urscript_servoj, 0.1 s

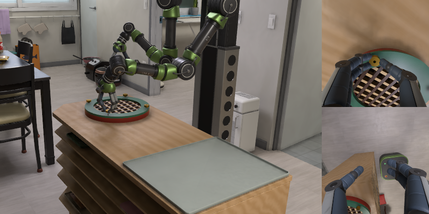R joints 67 -8 135 37 -103 132, 266 -482 980, 1 0 -100, -100 4 -1, 54, tips 0 -36 146, 12 35 146, -12 35 147. L joints -12 28 75 29 -79 128, 647 52 905, -2 4 -100, 43 -90 -5, 16, tips 0 17 145, 12 -16 146, -12 -15 146. Torso joints 665. Base. Camera 1510 1632 1527, -57 -76 -32, -81 59 3
servoj([1.1609, -0.1459, 2.3537, 0.6423, -1.7983, 2.3069]) # right
rq_move(146) # right
set_thumb([0.000, -0.036, 0.146]) # right
set_index([0.012, 0.035, 0.146]) # right
set_middle([-0.012, 0.035, 0.147]) # right
servoj([-0.2084, 0.4862, 1.3086, 0.5128, -1.3857, 2.2314]) # left
rq_move(223) # left
set_thumb([0.000, 0.017, 0.145]) # left
set_index([0.012, -0.016, 0.146]) # left
set_middle([-0.012, -0.015, 0.146]) # left
set_torso([0.665])
set_base([0.000, 0.000, 0.0000])

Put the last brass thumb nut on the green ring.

set_index([0.012, 0.034, 0.147]) # right
servoj([-0.2093, 0.4888, 1.3005, 0.5128, -1.3800, 2.2294]) # left
rq_move(254) # left
set_thumb([0.000, 0.007, 0.141]) # left
set_index([0.012, -0.006, 0.142]) # left
set_middle([-0.012, -0.006, 0.143]) # left
set_base([0.000, 0.000, -0.0001])
